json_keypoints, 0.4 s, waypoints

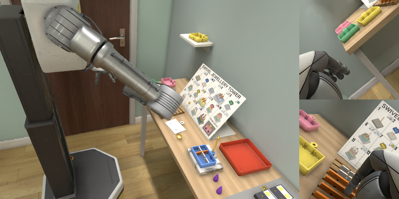R 495 -33 869, 14 1 -99, 99 10 14, 3, tips 16 36 134, 17 64 136, 7 47 80, -11 44 71. L 245 311 833, 13 5 -99, -99 5 -13, 104, tips 9 10 133, 25 -112 135, 7 -113 135, -11 -113 131. Base. Camera 101 -895 1550, 31 75 -58, 94 -33 6
{"right": {"points": [478.5, -34.8, 988.0, 483.7, -34.6, 867.5, 506.7, -32.3, 870.8], "thumb": [16.2, 36.2, 134.3], "index": [16.9, 64.3, 135.6], "middle": [7.0, 47.1, 79.8], "ring": [-10.7, 43.5, 71.0]}, "left": {"points": [229.8, 304.7, 951.5, 184.2, 313.7, 824.8, 306.7, 307.5, 840.6], "thumb": [8.8, 9.9, 133.1], "index": [24.9, -112.5, 134.8], "middle": [6.5, -112.6, 135.3], "ring": [-11.4, -113.2, 131.3]}, "base": [0.0, 0.0, 0.000]}

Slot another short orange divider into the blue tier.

{"right": {"points": [476.6, -36.5, 952.7, 481.7, -36.3, 832.2, 504.7, -34.0, 835.5], "thumb": [16.3, 36.1, 134.3], "index": [16.8, 64.2, 135.6], "middle": [7.0, 47.1, 79.9], "ring": [-10.7, 43.2, 70.5]}, "base": [0.1, 0.0, 0.000]}
